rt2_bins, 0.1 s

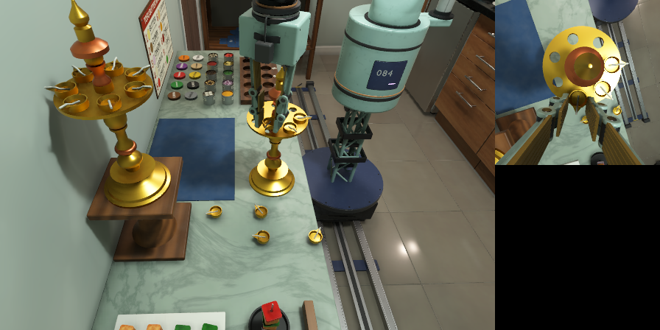R 591 -495 286, 1 0 -100, 44 90 0, 34. Camera 1197 -564 726, -71 2 -70, 3 100 1

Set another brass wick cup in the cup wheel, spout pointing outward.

0 128 128 126 128 128 127 255
